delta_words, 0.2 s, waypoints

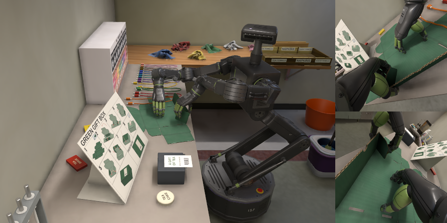R -24 788 1427, -1 100 -1, 9 -1 -100, 81, tips 15 -2 124, 21 92 125, 4 95 125, -12 94 122, -28 95 107. L 97 753 1327, -2 100 -2, 97 3 25, 43, tips 14 -15 124, 20 -77 125, 4 -69 125, -12 -69 122, -28 -75 110. Base. Camera 804, 1 49 87, 100 -2 0

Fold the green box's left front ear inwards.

R down 14 away 3 tipaway 1 tipright 1 close 3t500503500i500501501m500499501r500500500l500500500 L left 1 away 7 tipaway 0 close 2t500499500i500500500m500505500r500505500l500504500 B500500500
